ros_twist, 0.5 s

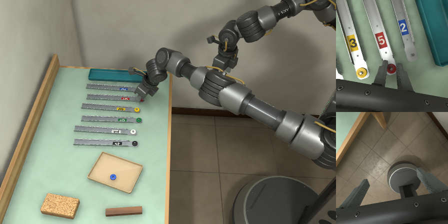R 521 82 173, 0 0 -100, 0 -100 0, 110. L 794 256 17, 37 3 -93, 9 -100 0, 21. Camera 159 1002 1050, 36 -55 -75, -80 -59 5

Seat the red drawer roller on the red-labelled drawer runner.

right_twist: {linear: {x: 0.000, y: 0.000, z: 0.000}, angular: {x: 0.00, y: 0.00, z: 0.00}}
right_gripper: {position: 0.110}
left_twist: {linear: {x: -0.001, y: 0.004, z: 0.030}, angular: {x: 0.00, y: 0.00, z: 0.00}}
left_gripper: {position: 0.033}
